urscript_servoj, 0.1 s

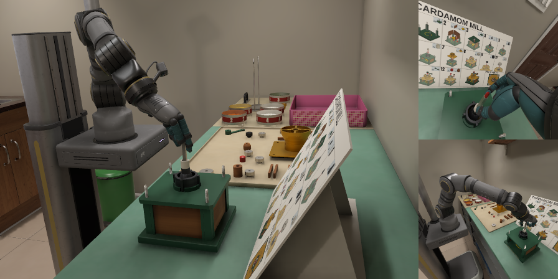R joints 67 34 16 75 24 43 -21, 456 -400 988, 21 30 -93, 76 -65 -4, 17, tips 12 18 104, 13 60 105, 5 36 62. Torso joints 509. Base. Camera 707 -1046 1203, -28 92 -29, 96 27 -6
servoj([1.1639, 0.6001, 0.2830, 1.3083, 0.4228, 0.7518, -0.3706])
rq_move(201)
set_thumb([0.012, 0.018, 0.104])
set_index([0.013, 0.060, 0.105])
set_middle([0.005, 0.036, 0.062])
set_torso([0.509])
set_base([0.000, 0.000, 0.0000])

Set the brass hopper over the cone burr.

servoj([1.1467, 0.5734, 0.2656, 1.2449, 0.4032, 0.8314, -0.3203])
rq_move(200)
set_base([0.000, 0.000, -0.0001])
